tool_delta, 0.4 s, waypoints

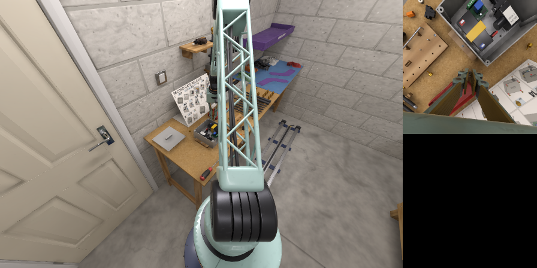R 96 774 919, 0 100 1, -100 0 0, 7. Base. Head -51 47. Camera 1653, 0 73 68, 100 0 0

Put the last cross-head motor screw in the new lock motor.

R508482482500502540493 B500500500
